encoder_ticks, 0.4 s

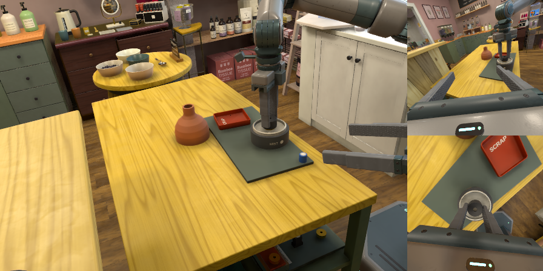R joints -65 138 65 103 107 -79 -68, 602 -253 85, 0 0 -100, -84 -55 0, 43. L joints 45 38 -25 117 -99 56 -15, 649 88 199, 46 -86 -23, -89 -45 -9, 128. Torso joints 593. Camera 1079 499 568, -28 -82 -51, -91 39 -12
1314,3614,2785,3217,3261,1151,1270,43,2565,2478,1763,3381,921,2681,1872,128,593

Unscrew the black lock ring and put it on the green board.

1310,3614,2791,3215,3260,1145,626,33,2566,2478,1763,3381,921,2681,1873,128,592
